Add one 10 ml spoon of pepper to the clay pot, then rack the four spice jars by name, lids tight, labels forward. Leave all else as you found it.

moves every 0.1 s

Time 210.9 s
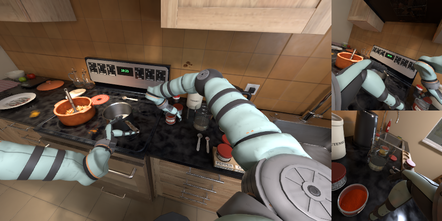C538 R513619388504594534594508466081t513490603i518590604m503590605e537542339 L461593341562531572570520432081t513511603i518412605m503411605e405536265

R501495516506469492500 L502499499499504500500
R501496516507471493500 L502498499499504500500
R500496512506476495500 L501498499499503500500
R500497508505483497500 L500498499499502500500
R501498504503492498500
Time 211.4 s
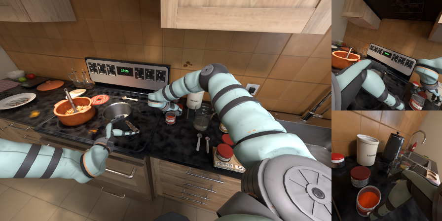C538 R513618396496590544600500510081t513490603i518590604m503590605e540537338 L461593341566532568566519427081t513511603i518412605m503410605e405534265

R500498500
hold
hold
hold
hold
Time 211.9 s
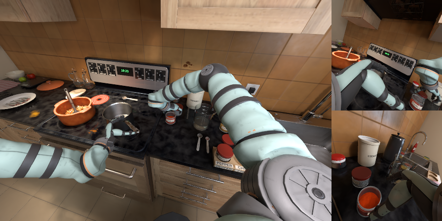C538 R513618396496590544599499510081t513490603i518590604m503590605e540537338 L461593341566532568566519427081t513511603i518412605m503410605e405534265

hold
hold
hold
hold
hold
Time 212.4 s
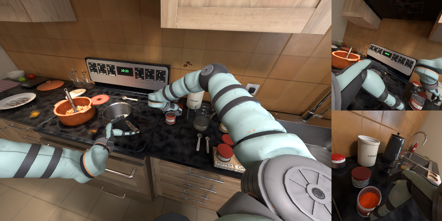C538 R513618396496590544599500510081t513490603i518590604m503590605e540537338 L461593341566532568566519427081t513511603i518412605m503410605e405534265

hold
hold
hold
hold
hold
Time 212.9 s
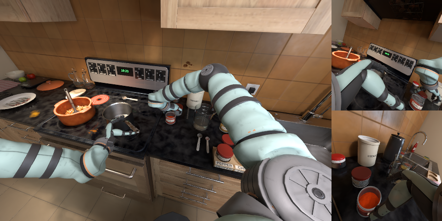C538 R513618396496590544599500510081t513490603i518590604m503590605e540537338 L461593341566532568566519427081t513511603i518412605m503410605e405534265

hold
hold
hold
hold
hold
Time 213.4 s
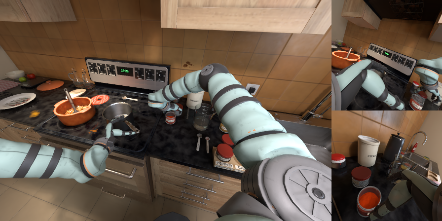C538 R513618396496590544599500510081t513490603i518590604m503590605e540537338 L461593341566532568566519427081t513511603i518412605m503410605e405534265

hold
hold
hold
hold
hold
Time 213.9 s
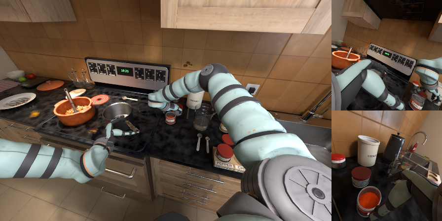C538 R513618396496590544599500510081t513490603i518590604m503590605e540537338 L461593341566532568566519427081t513511603i518412605m503410605e405534265

hold
hold
hold
hold
hold
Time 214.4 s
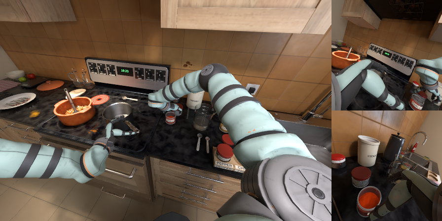C538 R513618396496590544599500510081t513490603i518590604m503590605e540537338 L461593341566532568566519427081t513511603i518412605m503410605e405534265

hold
hold
hold
hold
hold
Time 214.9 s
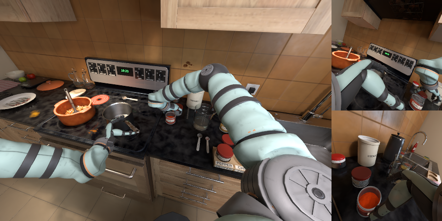C538 R513618396496590544599500510081t513490603i518590604m503590605e540537338 L461593341566532568566519427081t513511603i518412605m503410605e405534265

hold
hold
hold
hold
hold
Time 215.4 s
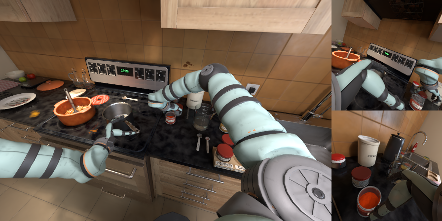C538 R513618396496590544599500510081t513490603i518590604m503590605e540537338 L461593341566532568566519427081t513511603i518412605m503410605e405534265

hold
hold
hold
hold
hold
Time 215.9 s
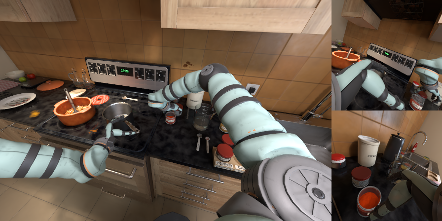C538 R513618396496590544599500510081t513490603i518590604m503590605e540537338 L461593341566532568566519427081t513511603i518412605m503410605e405534265

hold
hold
hold
hold
hold
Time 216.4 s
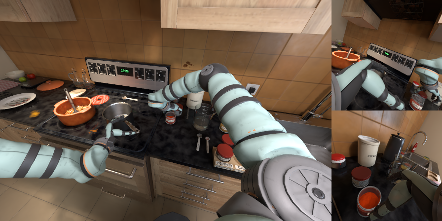C538 R513618396496590544599500510081t513490603i518590604m503590605e540537338 L461593341566532568566519427081t513511603i518412605m503410605e405534265

hold
hold
hold
hold
hold
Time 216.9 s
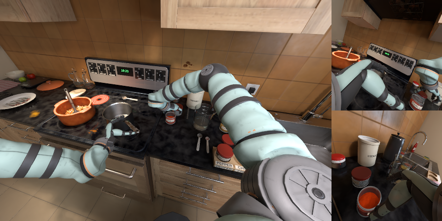C538 R513618396496590544599500510081t513490603i518590604m503590605e540537338 L461593341566532568566519427081t513511603i518412605m503410605e405534265

hold
hold
hold
hold
hold
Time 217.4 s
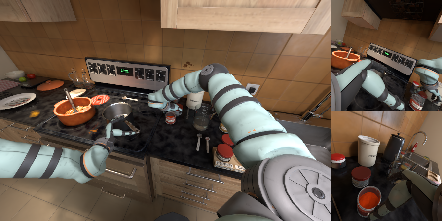C538 R513618396496590544599500510081t513490603i518590604m503590605e540537338 L461593341566532568566519427081t513511603i518412605m503410605e405534265

hold
R499506503
R498515508
R498522511 L500499499
R498525512
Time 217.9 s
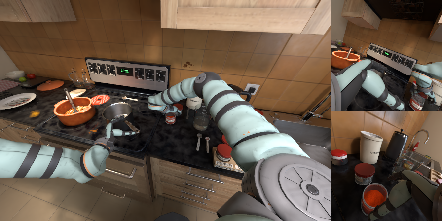C538 R512626400496590544600499510081t513490603i518590604m503590605e537544339 L461593341566532568566519427081t513511603i518412605m503410605e405534265

R499523511
R499518509
R500512505
R500507502
R500502500
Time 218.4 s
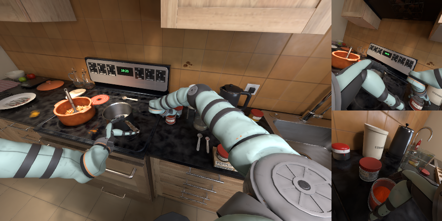C538 R511634404496590544599499510081t513490603i518590604m503590605e533554338 L461593341566532568566519427081t513511603i518412605m503410605e405534265

hold
hold
hold
R500498499
hold
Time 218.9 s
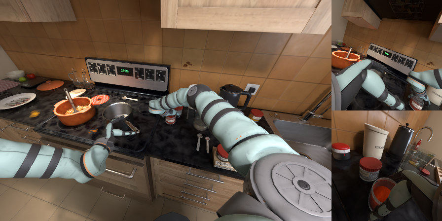C538 R511635404496590544599499510081t513490603i518590604m503590605e532555338 L461593341566532568566519427081t513511603i518412605m503411605e405534265

hold
hold
hold
hold
Rt500505501i500495501m501497500
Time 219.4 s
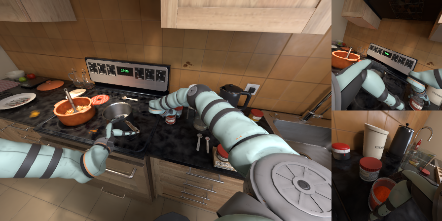C538 R511635404496590544599500510081t513490603i518589604m503590605e532555338 L461593341566532568566519427081t513511603i518412605m503410605e405534265

Rt500510501i500492501m501494500
Rt500509501i500492501m500494500
Rt500507500i500494500m500494500
Rt500506500i500495500m500494500
Rt500506500i500495500m500494500
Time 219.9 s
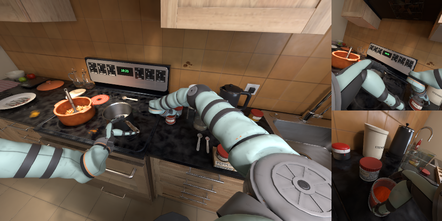C538 R511635404496590544599500510066t513501604i518579605m504580605e532555338 L461593341566532568566519427081t513511603i518412605m503410605e405534265

Rt500501500i500501500m500494500
Rt500506501i500497501m500499501
Rt500518500i499489501m500495501
Rt501530497i499481500m500491500
Rt502534495i499478499m500488499
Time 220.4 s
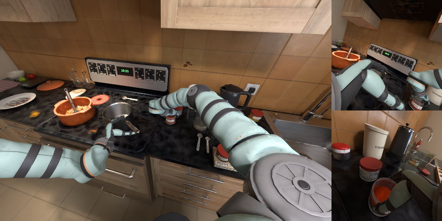C538 R511635404496590544599500510063t513503604i518578605m503579605e532555338 L461593341566532568566519427081t513511603i518412605m503410605e405534265

R499491499
R498483499
R495471498
R492461498500499500500
R485456495500498501500
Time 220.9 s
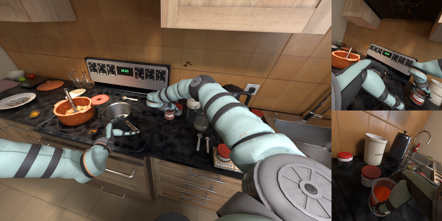C538 R508621404495590544599500511062t513503605i518577605m503579605e533546338 L461593341566532568566519427081t513511603i518412605m503411605e405534265

R478456491500496502500
R473461480501491502500
R471468468503485503500
R473473460504480505500
R475476457504478506500
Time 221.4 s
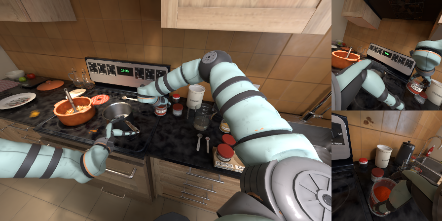C538 R493603389477587545593505537062t513503605i518577605m503579605e538528336 L461593341566532568566519427081t513511603i518412605m503410605e405534265

R477478455504478506500
R477480455503477506500
R477481456502477507500
R478482456502477507500
R478482456502477507500
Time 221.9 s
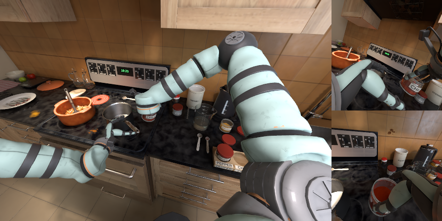C538 R480593365450580534567512573062t513503605i518577605m503579605e546517332 L461593341566532568566519427081t513511603i518412605m503410605e405534265

R477481457501477507500
R481484464500481506500
R486488473500486505500
R492493484500492503500
hold
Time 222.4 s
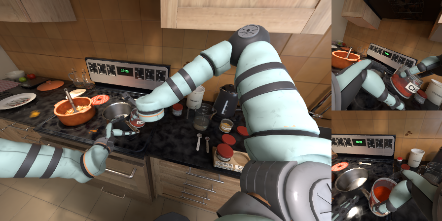C538 R472587351436574519545516588062t513503605i518577605m503579605e551514331 L461593341566532568566519427081t513511603i518412605m503410605e405534265

hold
hold
hold
hold
R501498498
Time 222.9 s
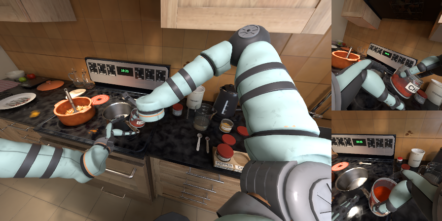C538 R472587351436574519545516588062t513503605i518577605m503579605e551514331 L461593341566532568566519427081t513511603i518412605m503410605e405534265

hold
hold
hold
hold
hold
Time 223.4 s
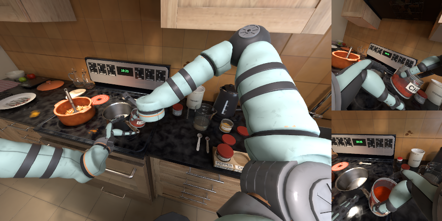C538 R472587351436574519545516588062t513503605i518577605m503579605e551514331 L461593341566532568566519427081t513511603i518412605m503410605e405534265

hold
hold
hold
hold
hold
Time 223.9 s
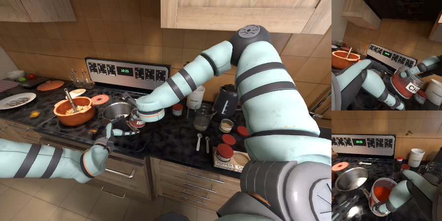C538 R472587351436574519545516588062t513503605i518577605m503579605e551514331 L461593341566532568566519427081t513511603i518412605m503410605e405534265

hold
hold
hold
hold
hold
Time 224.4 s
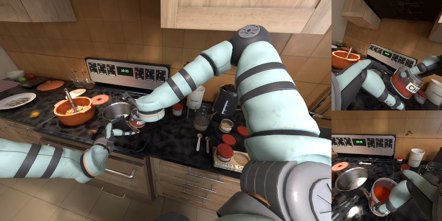C538 R472587351436574519545516588062t513503605i518577605m503579605e551514331 L461593341566532568566519427081t513511603i518412605m503410605e405534265

hold
hold
hold
hold
hold
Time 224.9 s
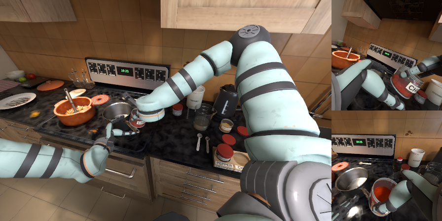C538 R472587351436574519545516588062t513503605i518577605m503579605e551514331 L461593341566532568566519427081t513511603i518412605m503410605e405534265

hold
hold
hold
Rt501532495m501489499
hold
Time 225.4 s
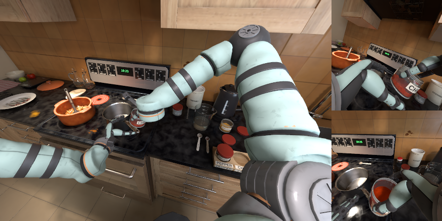C538 R472587351436574519545516588062t512503605i518577605m503579605e551514331 L461593341566532568566519427081t513511603i518412605m503410605e405534265

hold
R492497491500500501500
R483496483
R479496479501500502500
R479496479
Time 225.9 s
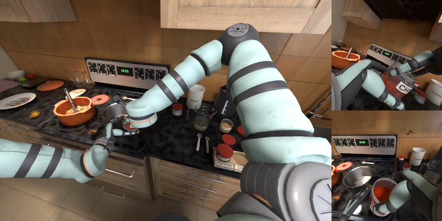C538 R465586344434573520545517588062t511503604i518577605m503579605e544513330 L461593341566532568566519427081t513511603i518412605m503410605e405534265

R480496480500500502500
R482496481
R489497488
Rt505532495
hold
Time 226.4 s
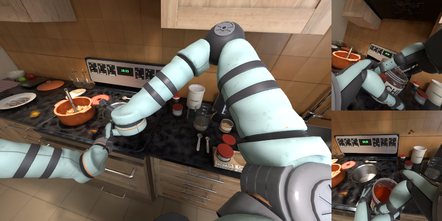C538 R459586338434572520545517588062t510504604i518578605m503580605e535512329 L461593341566532568566519428081t513511603i517410604m503410605e405534265

hold
hold
hold
hold
Lt500494502m500505500
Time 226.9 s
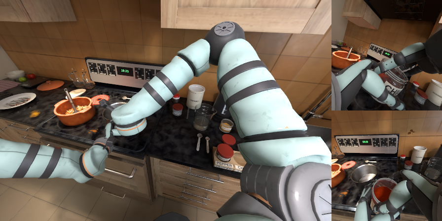C538 R459586338434572520545517588062t511504604i518578605m503580605e535512329 L461593341566532568566519427081t513511603i517410604m503411605e405534265

hold
Lm500505500
Lt500496501m500505500
Rt506531495i498478499m501487499 Lt500497501m500505500
Lm500505500
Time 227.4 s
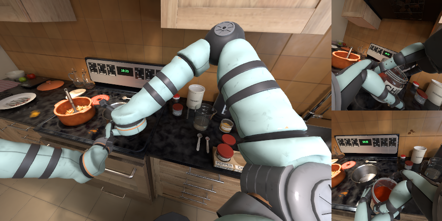C538 R459586338434572520545517588062t512504604i518578605m503580605e535512329 L461593341566532568566519427081t512509604i517409603m503419605e405534265

Lm500505500
Lt501500500m500505500
Lt501500500m500505500
Lm500505500
Lm500505500
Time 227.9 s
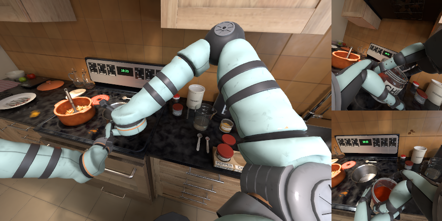C538 R459586338434572520545517588062t512504604i517578605m503580605e535512329 L461593341566532568566519427081t513511603i518409604m504426605e405534265

Lm500505500
Lt500486503i500507502m500502500
Lt500485504i500508503m500502500
Lt500486503m500503500
Lt500487502
